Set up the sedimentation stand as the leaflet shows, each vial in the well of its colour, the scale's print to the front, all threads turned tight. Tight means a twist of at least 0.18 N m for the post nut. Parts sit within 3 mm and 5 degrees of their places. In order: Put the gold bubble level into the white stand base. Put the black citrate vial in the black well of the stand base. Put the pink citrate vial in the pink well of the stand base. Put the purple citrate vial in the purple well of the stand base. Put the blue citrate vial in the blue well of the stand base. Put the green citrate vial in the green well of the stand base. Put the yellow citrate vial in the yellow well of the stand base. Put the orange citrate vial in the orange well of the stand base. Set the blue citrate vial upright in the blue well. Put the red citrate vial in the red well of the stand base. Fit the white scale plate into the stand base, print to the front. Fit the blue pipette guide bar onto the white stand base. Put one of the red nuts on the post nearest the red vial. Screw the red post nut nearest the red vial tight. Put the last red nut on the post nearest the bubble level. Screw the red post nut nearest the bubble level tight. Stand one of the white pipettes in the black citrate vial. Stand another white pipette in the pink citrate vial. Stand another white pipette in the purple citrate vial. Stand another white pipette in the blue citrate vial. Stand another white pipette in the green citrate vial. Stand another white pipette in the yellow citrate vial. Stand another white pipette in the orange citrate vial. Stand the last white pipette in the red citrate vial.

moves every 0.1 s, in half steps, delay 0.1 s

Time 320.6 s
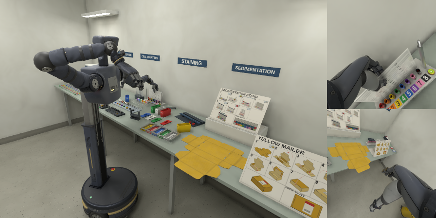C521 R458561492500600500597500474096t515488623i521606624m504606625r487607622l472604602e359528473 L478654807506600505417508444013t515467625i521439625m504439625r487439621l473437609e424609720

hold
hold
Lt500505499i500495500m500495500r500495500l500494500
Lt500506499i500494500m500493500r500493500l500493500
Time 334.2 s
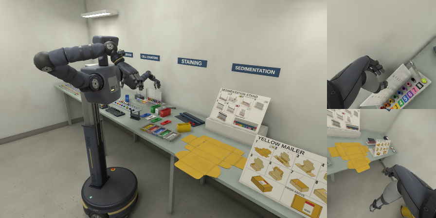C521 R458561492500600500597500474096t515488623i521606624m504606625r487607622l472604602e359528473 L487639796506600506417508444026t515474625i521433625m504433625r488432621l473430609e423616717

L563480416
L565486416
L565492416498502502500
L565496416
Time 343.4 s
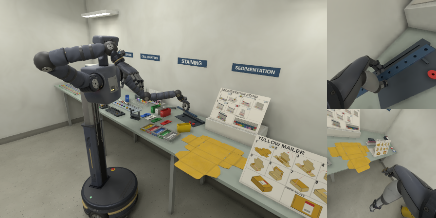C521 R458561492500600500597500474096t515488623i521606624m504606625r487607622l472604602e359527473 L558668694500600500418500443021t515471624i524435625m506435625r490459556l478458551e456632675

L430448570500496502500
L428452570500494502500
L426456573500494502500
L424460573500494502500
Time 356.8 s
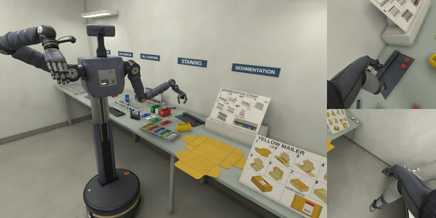C521 R381544456500600500560500420096t515488623i521606624m504606625r487607622l472604602e292511503 L552643664501600499401501483032t515477624i524430625m507429625r490460566l479461560e456626647

L499500506 B504500486
R502498502 L499500506
hold
hold
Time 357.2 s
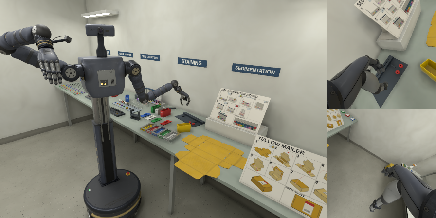C521 R379544456500600500558500418096t515488623i521606624m504606625r487607622l472604602e291511505 L554643660501600499401501486032t515477624i524430625m507429625r490460566l479461560e458626645

hold
hold
L509510493500498500500i500499500
L523526488500494500500
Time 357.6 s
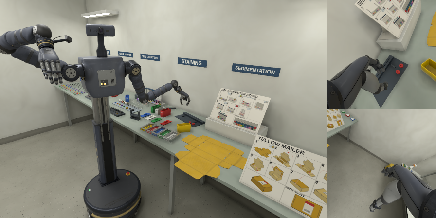C521 R379544456500600500558500418096t515488623i521606624m504606625r487607622l472604602e291511504 L554644660501600498401501485032t515477624i524430625m507429625r490460566l479461560e458626645

L540548481500486500500
L552568474502480500500
L559578467502474500500
L563584465502472502500
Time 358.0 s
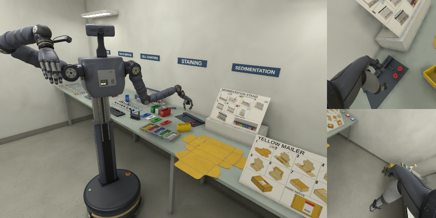C521 R379544456500600500558500418096t515488623i521606624m504606625r487607622l472604602e291511504 L565657655500600499404500472033t515477624i524429625m507429625r490460566l479461560e465628636

L561586467502474500500
L556582471502478500500
L540570481502486500500
L525554490
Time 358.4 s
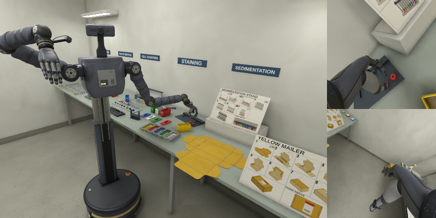C521 R379544456500600500558500418096t515488623i521606624m504606625r487607622l472604602e291511505 L576674649499600500410499457033t515477624i524429625m507429625r490460566l479461560e475627627

L510532497500498498500
L502512500
hold
hold
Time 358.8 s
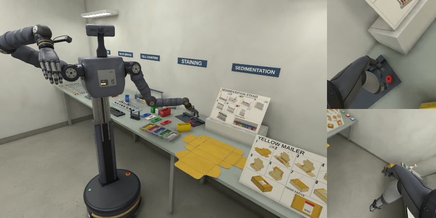C521 R379544456500600500558500418096t515488623i521606624m504606625r487607622l472604602e291511505 L577679648500600500410500456033t515477624i524429625m507429625r490460566l479461560e476626626

hold
hold
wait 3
L500510500
L500522500
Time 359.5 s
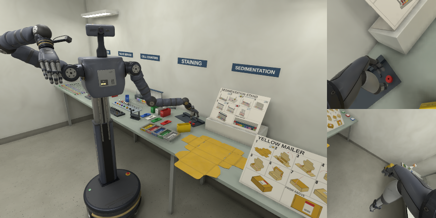C521 R379544456500600500558500418096t515488623i521606624m504606625r487607622l472604602e291511504 L578679649500600500410500456033t515477624i524429625m507429625r490460566l479461560e476626626

L502534498
L502538498
L500534500
L500526500
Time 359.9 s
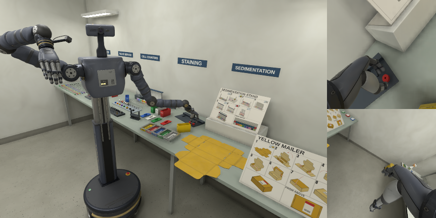C521 R379544456500600500558500418096t515488623i521606624m504606625r487607622l472604602e291511505 L578686648500600500410500457033t515477624i524429625m507429625r490460566l479461560e477626625

L500514500
hold
L498500500
hold
Lt500496500i500504500m500503500
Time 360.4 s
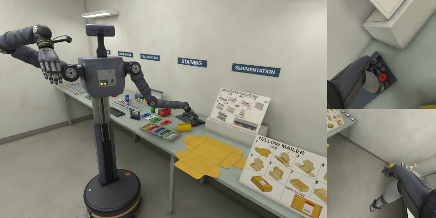C521 R379544456500600500558500418096t515488623i521606624m504606625r487607622l472604602e291511505 L578688648500600500410500456033t515477624i524429625m507429625r490460566l479461560e478626625

Lt500495500m500504500
Li500505500m500504500
Lt500496500i500505500m500504500
Lt500496500i500505500m500504500
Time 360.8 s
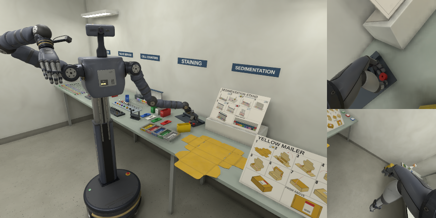C521 R379544456500600500558500418096t515488623i521606624m504606625r487607622l472604602e291511504 L578688648500600500410500456022t515472624i524435625m506434625r490460566l479461560e477626625

Lt500496500i500505500m500504500
Lt500501500i499500500m500505500
Lt501496498i499502499m500501499
Lt501490498i499504499m500502499r500500498l500499498
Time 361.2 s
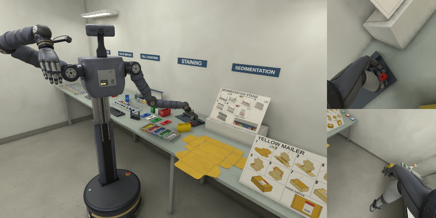C521 R379544456500600500558500418096t515488623i521606624m504606625r487607622l472604602e291511504 L578688648500600500410500456021t515472625i524436625m507437625r490460566l479461560e477626625

Lt501490498m500501499r500500497l501500497
Lm500502499l501499497
Lm500503499r500500497l501499497
Lr500500497
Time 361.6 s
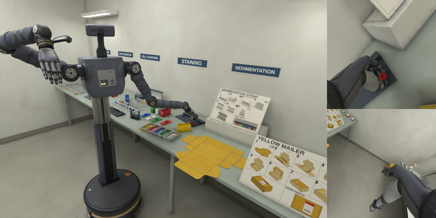C521 R379544456500600500558500418096t515488623i521606624m504606625r487607622l472604602e291511504 L578688648500600500410500456019t515470624i524436626m507436625r490460562l479460556e477626625

Lr500500497l500500498
L500496500i499505499r500500497l500500498
L500484500l500500498
L500472502i499505498r500499498l500499498
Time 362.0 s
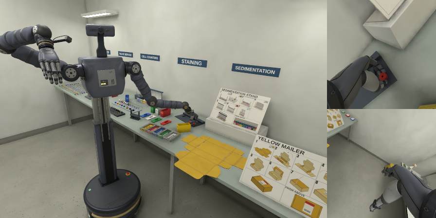C521 R379544456500600500558500418096t515488623i521606624m504606625r487607622l472604602e291511504 L578687648500600500410500456019t515470624i524436626m507436625r491460559l479460553e477626625

L498462504t501491498l500499498
L493456509i499505498m499504498r499499498
L482448524l500499499
L471442539i499506499r499499499
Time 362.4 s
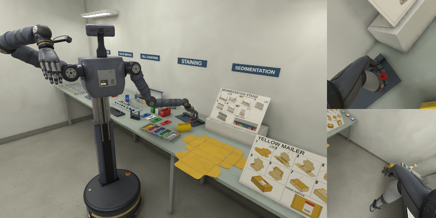C521 R379544456500600500558500418096t515488623i521606624m504606625r487607622l472604602e291511505 L576678651500600500410500456019t515470624i524436625m506437625r490459557l478459551e474627627

L462432547t500490497r500498499
L460422544500496502500t500489497
L463414535500486502500i499506498
L470408523500474500500m500504499
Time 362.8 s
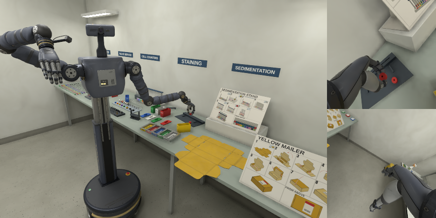C521 R379544456500600500558500418096t515488623i521606624m504606625r487607622l472604602e291511504 L568661660500600500412500453018t514470624i524436626m506436625r490457556l478458551e469628633

L477406512500468500500
L482404504500466500500
L486406501500468502500
L490414501500474502500
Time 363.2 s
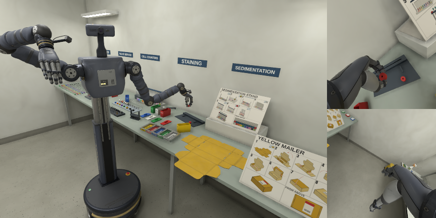C521 R379544456500600500558500418096t515488623i521606624m504606625r487607622l472604602e291511505 L563641661500600500425500433018t514470624i524436625m506436625r490457556l478458551e473627630

L494434499500484500500
L496456498500492500500
L498478500
hold
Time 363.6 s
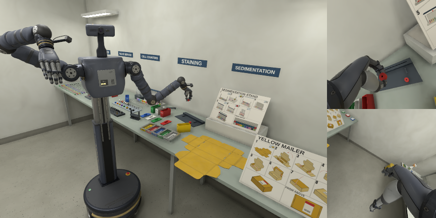C521 R379544456500600500558500418096t515488623i521606624m504606625r487607622l472604602e291511505 L562631661500600500431501428018t514470624i524436625m506436625r490457556l478458551e477625630

hold
hold
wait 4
B500500504
B500500516
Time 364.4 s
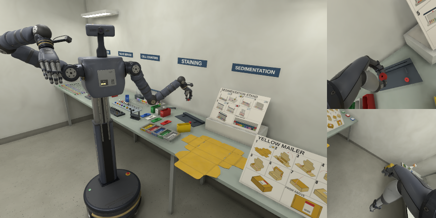C521 R379544456500600500558500419096t515488623i521606624m504606625r487607622l472604602e291511504 L562631662500600500431500428018t514470624i524436625m506436625r490457556l478458551e477625631

B500500528
L500502502 B500500528
R504500502 B500500515
R500500500 L502500500 B496500504
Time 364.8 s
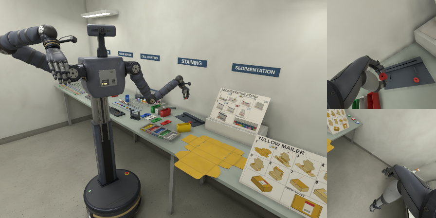C521 R389544456500600500563500423096t515488623i521606624m504606625r487607622l472604602e297511498 L557631674500600500436500423018t514470624i524436625m506436625r490457556l478458551e474625637

R496500498 L500498498 B488500501
B479500503
B471500507
B463500510
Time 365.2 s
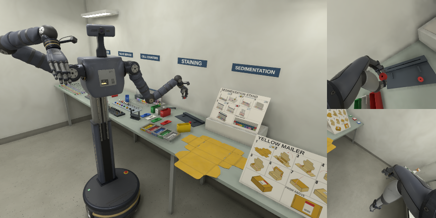C521 R385544461500600500564500423096t515488623i521606624m504606625r487607622l472604602e293511504 L551631680500600501437501423018t514470624i524436625m506436625r490457556l478458551e469625643

B455499512
B449499513
B444499513
B439499512
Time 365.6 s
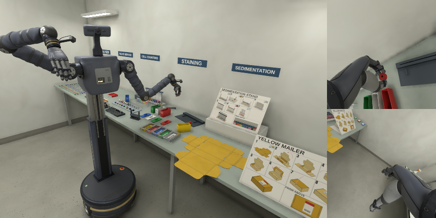C521 R376544478500600500567500426096t515488623i521606624m504606625r487607622l472604602e282511516 L534631703500600500440500420018t514470624i524436625m506436625r490457556l478458551e453625663

B434499514
B431499515
B430499516
B429499516
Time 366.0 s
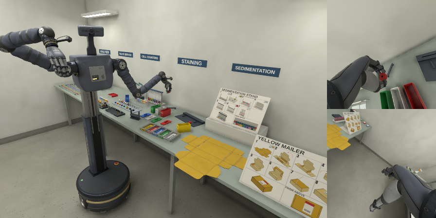C521 R362544500500600500570500429096t515488623i521606624m504606625r487607622l472604602e267511534 L509631732500600500443500418018t514470624i524436625m506436625r490457556l478458551e431625688

B429499516
B430499516
B433499515
B436499514
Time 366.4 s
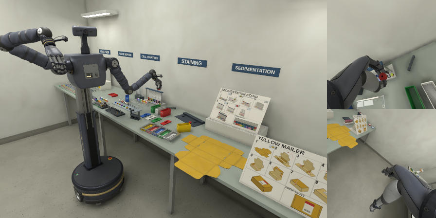C521 R346544522500600500573500432096t515488623i521606624m504606625r487607622l472604602e250511551 L483631761500600500447500415018t514470624i524436625m506436625r490457556l478458551e407625713

Lt502490497m500505498 B440499513
B445499512
B452499511
B459500509
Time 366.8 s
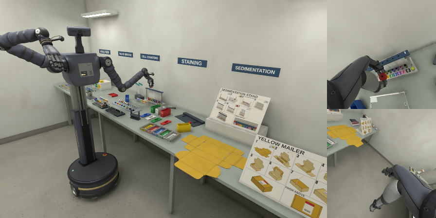C521 R333544540500600500576500435096t515488623i521606624m504606625r487607622l472604602e236511564 L460631783500600500451500413018t514470624i524436625m506437625r490457556l478458551e386625732

B466500507
B474500506
B483500505
B491500502
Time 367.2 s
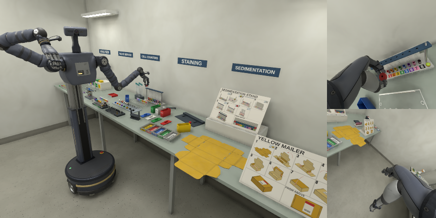C521 R326544548500600500577500436096t515488623i521606624m504606625r487607622l472604602e229511571 L449631793500600500452500412018t514470624i524437625m506437625r490457556l478458551e376625741

B497500506
B500500518
B501500530
R502500502 L498500502 B501500530
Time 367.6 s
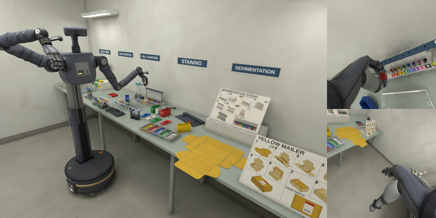C521 R333544549500600500580500440096t515488623i521606624m504606625r487607622l472604602e234511568 L444631800500600501456501410018t514470624i524437625m506437625r490457556l478458551e373625745

B500500517
R498498502 L500500500
hold
hold
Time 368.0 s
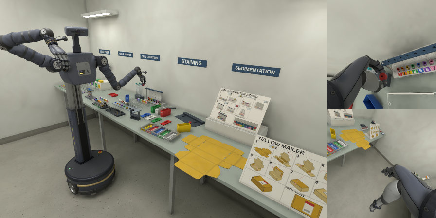C521 R337544551500600500582500443096t515488623i521606624m504606625r487607622l472604602e237511566 L440631805500600500459500409018t514470624i524437625m506437625r490457556l478458551e371625747

hold
hold
hold
hold
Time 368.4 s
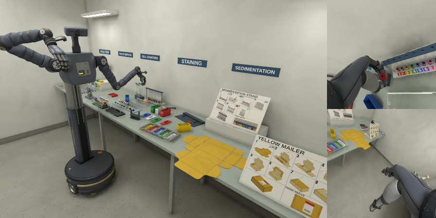C521 R337544550500600500582500443096t515488623i521606624m504606625r487607622l472604602e237511566 L440631805500600500459500409018t514470624i524437625m506437625r490457556l478458551e371625747

hold
R498500498
L500498500
L505498514
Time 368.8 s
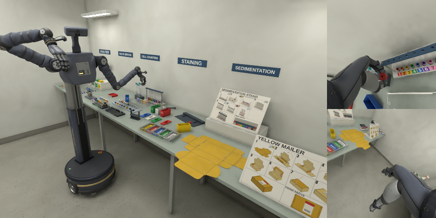C521 R336544550500600500582500443096t515488623i521606624m504606625r487607622l472604602e237511566 L440631805500600500459500409018t514470624i524437625m506437625r490457556l478458551e371625747

L513500533
L523500558500490500500
L531502578500480500500
L533504581500476500500
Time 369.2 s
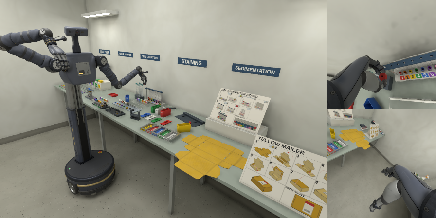C521 R336544550500600500582500443096t515488623i521606624m504606625r487607622l472604602e237511566 L444631816500600500466500406018t514470624i524437625m506437625r490457556l478458551e377619753

L528506572500478500500
L518512549502484500500
L508516523502492498500
L501514508
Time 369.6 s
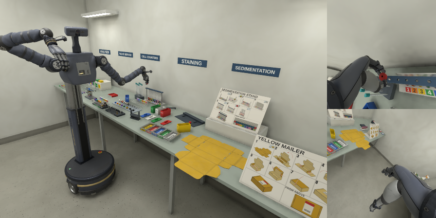C521 R337544550500600500582500443096t515488623i521606624m504606625r487607622l472604602e237511566 L449634827500600500477500403018t514470624i524437625m506437625r490457556l478458551e383613757

L498508502
Lt500490497
hold
hold
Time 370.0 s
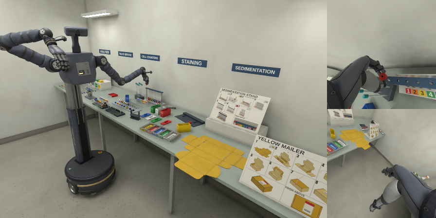C521 R336544550500600500582500443096t515488623i521606624m504606625r487607622l472604602e237511566 L449635827500600500477500403018t514470624i524437625m506437625r490457556l478458551e382613757

hold
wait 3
L500510498
L500518496
L498522496
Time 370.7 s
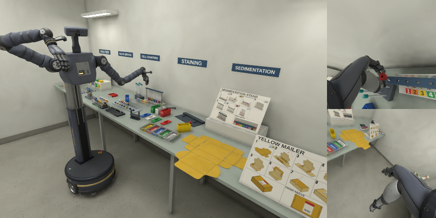C521 R336544550500600500582500443096t515488623i521606624m504606625r487607622l472604602e237511566 L449636827500600500477500403018t514470624i523437625m506437625r490457556l478458551e382614756

L498520498
L500514498
R500500500
L500500500
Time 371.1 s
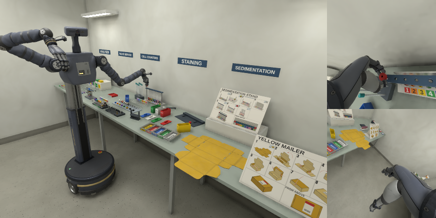C521 R336544550500600500582500443096t515488623i521606624m504606625r487607622l472604602e237511566 L448640826500600500477500403018t514470624i523437625m506437625r490457556l478458551e381615755

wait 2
L500502500
L498504500
L498506500
L500508500
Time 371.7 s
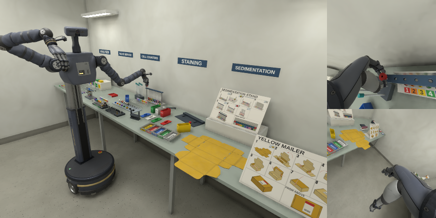C521 R337544550500600500582500443096t515488623i521606624m504606625r487607622l472604602e237511566 L448640827500600500477500403018t514470624i523437625m506437625r490457556l478458551e381615755

L500508500
L500508500
L500508502
L500508500t502490498i499506498
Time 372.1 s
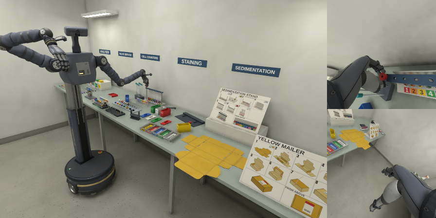C521 R337544550500600500582500443096t515488623i521606624m504606625r487607622l472604602e237511566 L448642827500600500477500403018t514470624i523437625m506437625r490457556l478458551e381616755

hold
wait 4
L498498502
hold
hold
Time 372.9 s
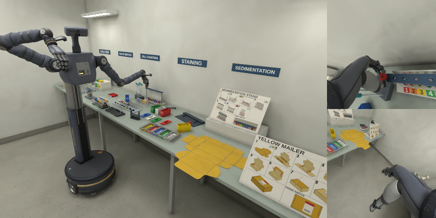C521 R337544550500600500582500443096t515488623i521606624m504606625r487607622l472604602e237511566 L448643827500600500477500403018t514470624i523437625m506437625r490457556l478458551e380616755

L500498502500514500500t502487496i499507498
L500498502500530500500t502484495i499508498m500505498
L498498502500548500500t502483495
L498498502500564500500t501483495m500505498
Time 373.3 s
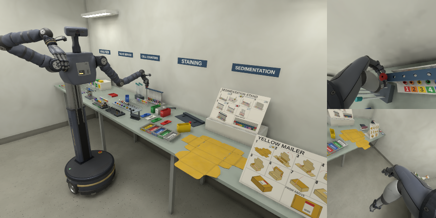C521 R337544550500600500582500443096t515488623i521606624m504606625r487607622l472604602e237511566 L448643827500600500458500409018t515470624i524437625m506438624r490457556l478458551e377617757

L500498502502582500500i499509497e451494542
L500498502502594500500
L500498502500598500500
L500498502498598498500
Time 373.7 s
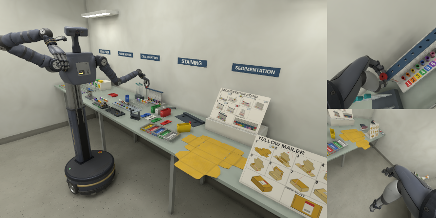C521 R336544550500600500582500443096t515488623i521606624m504606625r487607622l472604602e237511566 L448643827499600501412499453017t515470624i524437625m506438624r490457556l478458551e368613766

L500498502500600498500
L500498502500598498500
L500498502500584498500
L500498500500564498500t499484495
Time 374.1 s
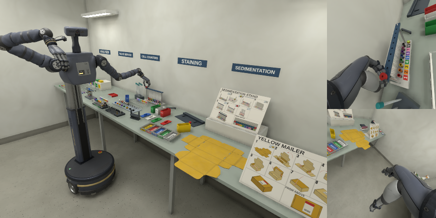C521 R336544550500600500582500443096t515488623i521606624m504606625r487607622l472604602e237511566 L448643827500600500402500520017t516469624i525437625m506438624r490457556l478458551e372600777

L500496500500538500500
hold
hold
hold
